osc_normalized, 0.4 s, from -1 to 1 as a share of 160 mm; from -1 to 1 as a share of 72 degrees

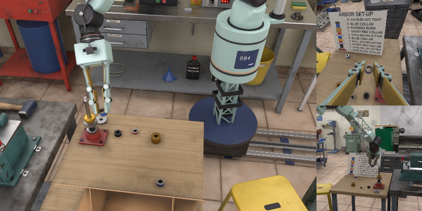R 588 -794 235, 67 2 -74, -18 -96 -19, 27. Base. Camera 1429 -724 994, -73 13 -68, 17 99 0

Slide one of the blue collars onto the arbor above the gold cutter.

[-0.065, -0.060, 0.118, -0.043, -0.035, 0.225, 1.00, 0.000, 0.000, 0.000]
